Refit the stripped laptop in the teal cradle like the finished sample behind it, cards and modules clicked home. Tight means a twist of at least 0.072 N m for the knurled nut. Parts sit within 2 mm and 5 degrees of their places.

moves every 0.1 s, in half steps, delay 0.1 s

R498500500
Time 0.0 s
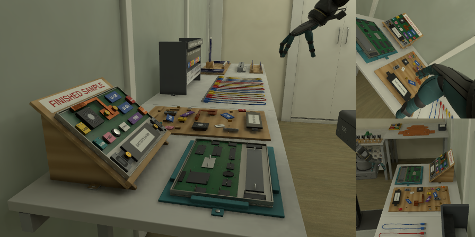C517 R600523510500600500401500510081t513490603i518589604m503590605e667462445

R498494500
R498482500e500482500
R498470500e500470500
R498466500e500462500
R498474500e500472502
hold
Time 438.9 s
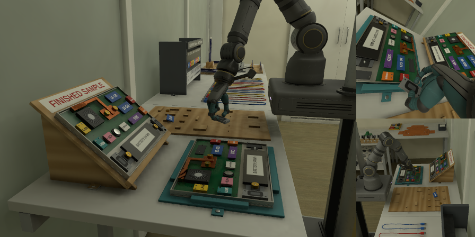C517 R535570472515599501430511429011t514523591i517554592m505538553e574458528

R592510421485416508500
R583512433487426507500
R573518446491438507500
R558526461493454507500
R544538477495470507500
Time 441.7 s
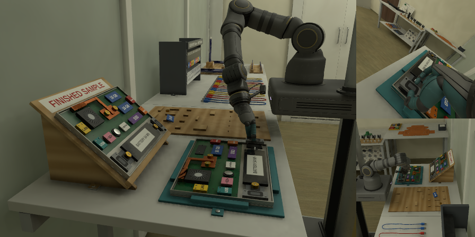C517 R554582458525597498487501401011t516522592i515554592m505538553e556489547

R500506500
R500508502
R500510502
R500512502
R500510500
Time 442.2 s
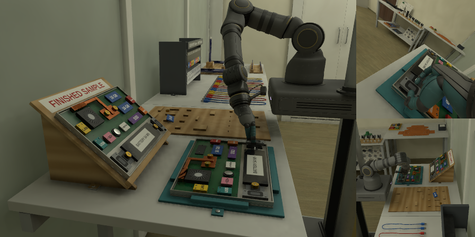C517 R554583458525597498485502401011t516522592i515554592m505538553e555489545

R500510500
R500510502
R500508502
R500506502
Rt499513493
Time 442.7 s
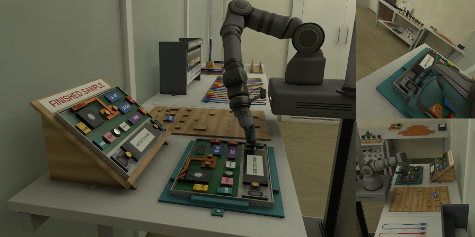C517 R554585458525597497485501401011t516522592i515554592m505538553e555490545

R500498502
hold
hold
hold
hold
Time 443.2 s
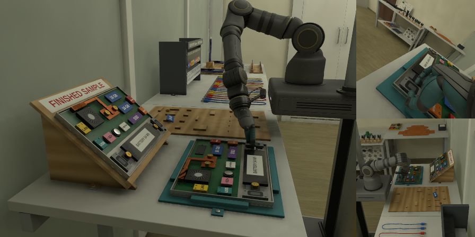C517 R554585458525597498485501401011t515522591i515554592m505538553e555490545

R500500500
hold
Rt499511495i502489495
Rt500505498i501495498
Rt500499500i500501500
hold
Rt500498500i500503500
Rt500497500
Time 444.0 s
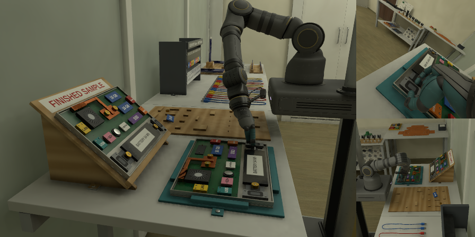C517 R554585458525597498485501401012t515521591i515554592m505538553e555490545

Ri499505500
hold
Ri499505501
hold
hold
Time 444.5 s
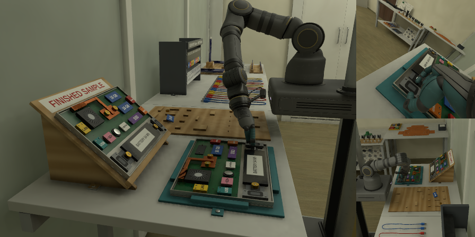C517 R554585458525597497485501401017t515519591i514559592m505538553e555490545

R500492502
R500484502500500498500
R496470504502502496500
R493456511501506494500t499501500i500500499m500499504
R483450526503516492500t499501499i500499499m500500505
R471450545503528490500m500500505
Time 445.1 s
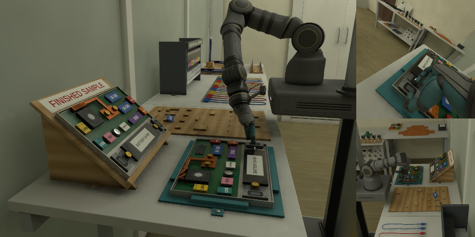C517 R553580459527596498483502401017t515519591i514560592m505537555e557487548

R456462571507544489500i500499500m500500505
R440476593509560491500t500501500m500499504
R428488613513572493500m500499503
R419494626515580492500
R414494632519582494500m500500501
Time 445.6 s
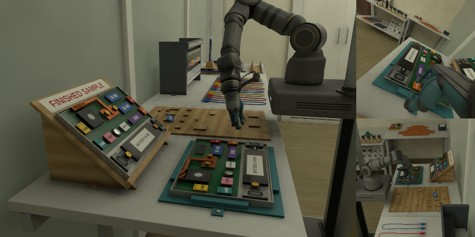C517 R544575473531595493452509413015t514520591i514559592m505537561e567477556

R412494636522584496500
R414496636524584499500
R414496636526586501500
R414496634527586505500
R412492634527586507500
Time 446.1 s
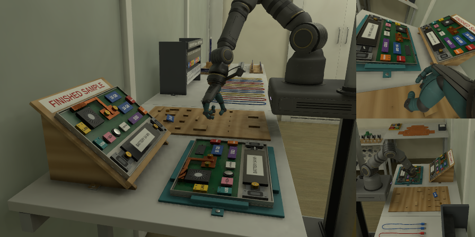C517 R528574499529595490414521453015t514520591i514559592m505537562e575463548

R410490635525584511500
R410490635526584513500
R410490635526584515500
R412490634524586517500
R410488635522586518500
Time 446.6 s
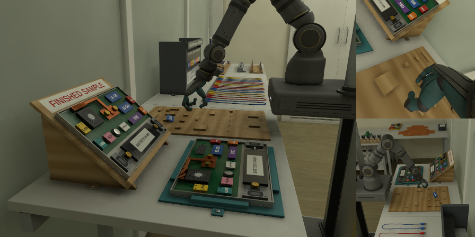C517 R512574524518598492402519509015t514520591i514559592m505537562e573459528

R410488637522586518500
R410488635520584516500
R414490630518582516500
R422492615513576513500
R433496600511566511500
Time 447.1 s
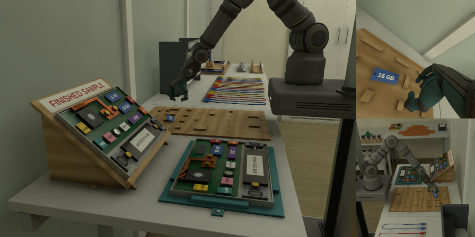C517 R495572550505600496421506562015t514520591i514559592m505537562e564469514

R448498574509550507500
R465500552507534505500
R479500530502520504500
hold
hold
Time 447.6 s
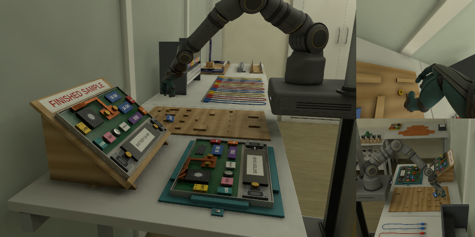C517 R487572562500600500442501581015t514520591i514559592m505537562e558478511

hold
R500500502
hold
Rt500501500i500498500
R500506502t500502499i501497499
R500514502t500501500i500499500
R500528502502502500500t500503499i500497499
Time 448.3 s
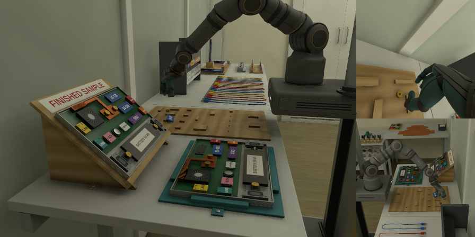C517 R486573563500600500443500582012t514522590i515557591m505537562e558479511

R500542502t500501500i500500501
R500552502
R500558502500502500500t500499500i500501500
R500556502
R500552502
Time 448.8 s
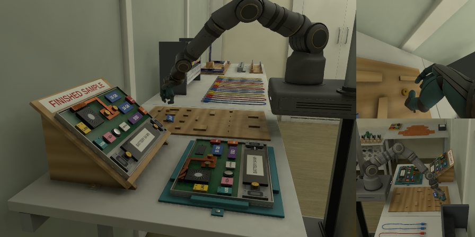C517 R486582563500600500444500583012t514522590i514557591m505537562e555485510

R500542500
R500534502
hold
R500510502
hold
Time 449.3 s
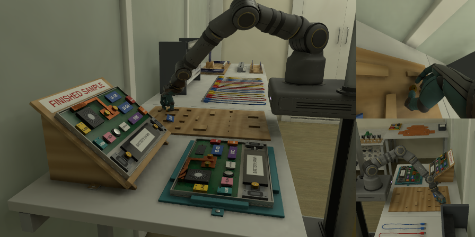C517 R486588563500600500444500583012t514522590i514557591m505537562e553490510

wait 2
Rt500501500i500499500
Rt500505500i500496500
Ri500496500
Ri500495500
Ri500495500
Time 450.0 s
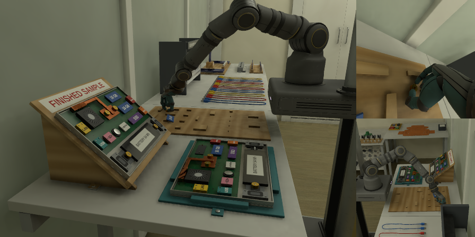C517 R486588563500600500444500583006t514526590i515553591m505537562e553490510

Rt500500501i500497500
Rt500500499i500498499
Rt501504497i501496497m500500498
Rt501508496i501493496m500500497
Rt501507497
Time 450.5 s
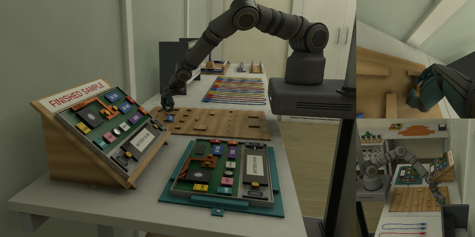C517 R486588563500600500444500583005t514526590i515550591m506537561e553490510

Rt501508497i501493497m500500497
Rt501505498i501495499
Rt501504499i501497500m500500497
Ri501497499
Rm500500497
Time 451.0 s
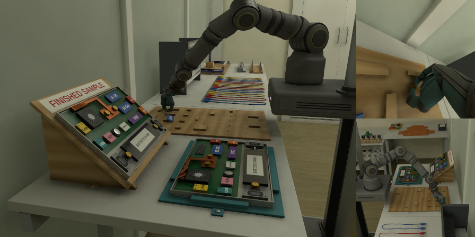C517 R486588563500600500444500583005t514526590i516550592m506537557e553490510

hold
Re499496508
Re500490516
Re499488524
Re499486528
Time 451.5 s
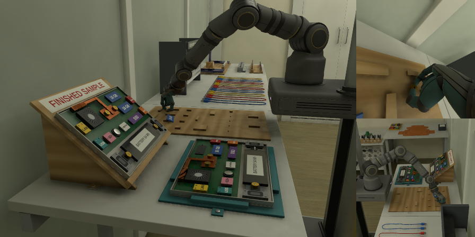C517 R486588563500600500444500583005t515526590i516550592m506537554e553489512

Rm500501499e500484532
Re500484536
R500500500i500496498e500484540
R500498500e502484540
R500490500e505482532
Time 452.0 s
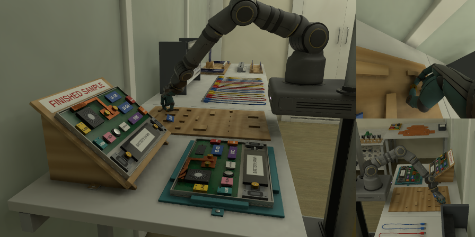C517 R487588563500600500444500583005t515526590i515550591m506538553e553486519

R500476498502500498500
R502460496501498494500i501497499
R508450483503496492500
R520446464503490488500
R537454436502484486500t501505498i500496498
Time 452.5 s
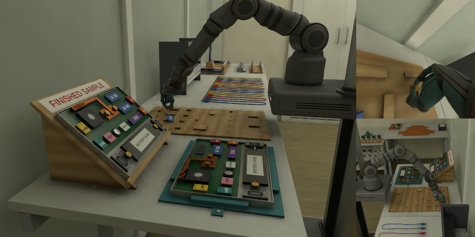C517 R487583562503600501443501582005t515527590i516550592m506538553e556480521

R556466403500474484500
R571480376500468482500
R585488356498462482500i501495498
R593492343496460482500t501506497
R599494338496458484500t501507497i501494497
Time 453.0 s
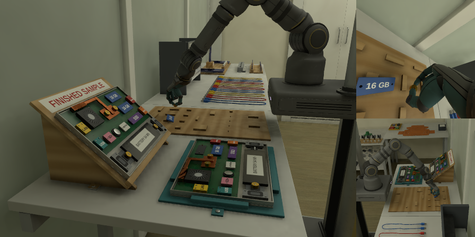C517 R499577541513599503430507571005t515527591i515550592m506538553e565469512

R600496334494458487500t501508496i501493496
R600496334493456489500t501509496i501492496e563458455
R600496334493456493500t501510495i502491495e564462459
R603496336491458495500i502491496e566468459
R603496336490458499500m500500499e569474454
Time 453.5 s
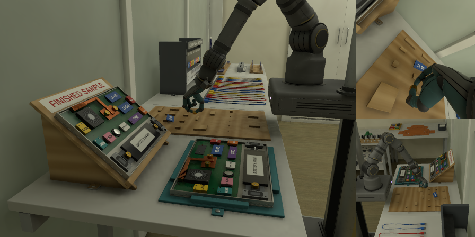C517 R517576510518598505413514548005t515527591i515550592m506538553e577461502

R603496336490458503500t501508497i501493497e571480452
R603494336489456507500t501505498i500496498
R603494336489456509500
R601494338489458511500m500500501
R598496346491460513500
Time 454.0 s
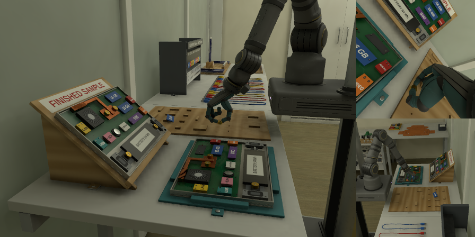C517 R536575478514599503403513521005t515527591i515550592m506538552e591458492

R589498359492464515500
R576502383492468517500
R559510411494476515500
R538522442496484515500
R522532465497490510500e512530460
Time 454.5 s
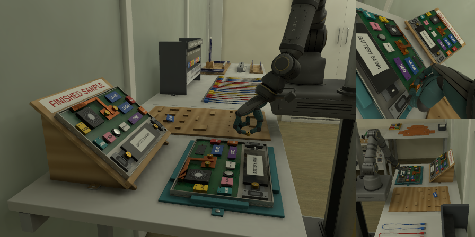C517 R551576453503600501400503499005t515527591i515550592m506538553e601460484

R510536485497494508500e504528467
R504530496
hold
hold
hold
